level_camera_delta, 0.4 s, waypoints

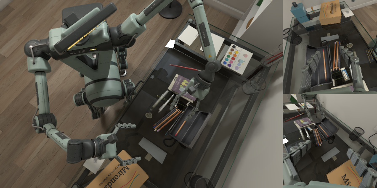R -21 726 30, 81 57 14, 17 0 -99, 116. L 173 766 164, -41 71 -57, -81 1 59, 69. Camera 907, 0 95 31, 100 0 0

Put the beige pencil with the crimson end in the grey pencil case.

R500501500500500500500 L498496506500501500547
